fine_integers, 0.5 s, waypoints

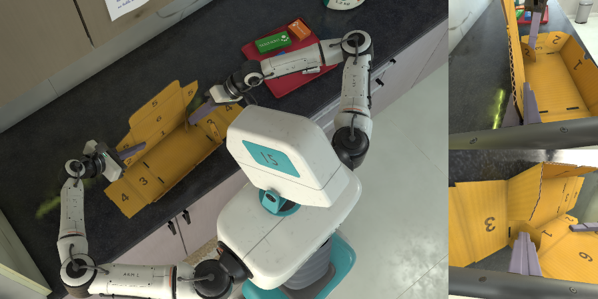R 491 -92 40, 31 68 -67, 6 68 73, 0. L 529 89 75, 0 -82 -57, -100 0 1, 3. Base. Camera -130 371 1619, 28 -27 -92, -70 -71 0
49147,-9191,4021,2640,26393,11260,0,52918,8945,7486,16427,-16338,8497,263,0,0,0

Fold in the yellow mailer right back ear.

49997,-7164,4069,2507,25973,11237,28,53050,8960,7375,16534,-16348,8591,0,1,0,4
